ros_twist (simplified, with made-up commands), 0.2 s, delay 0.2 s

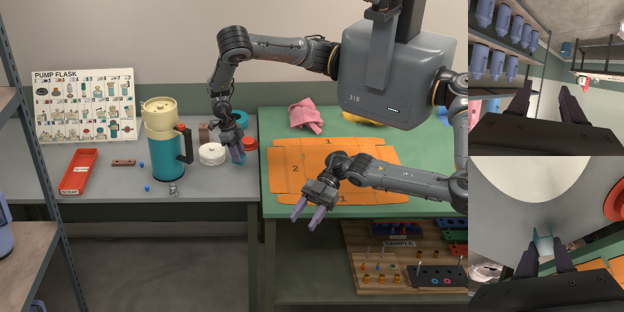R 241 -439 790, -7 33 -94, -98 -21 0, 29. L 537 20 924, 92 0 -39, 0 100 0, 49. Base. Camera 1463 543 1876, -63 -52 -57, -62 78 -3

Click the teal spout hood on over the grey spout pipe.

right_twist: {linear: {x: -0.003, y: -0.102, z: 0.188}, angular: {x: -0.01, y: -0.02, z: 1.04}}
right_gripper: {position: 0.023}
left_twist: {linear: {x: 0.000, y: 0.000, z: 0.000}, angular: {x: 0.00, y: 0.00, z: 0.00}}
left_gripper: {position: 0.049}
cmd_vel: {linear: {x: 0.000, y: 0.000}, angular: {z: 0.00}}
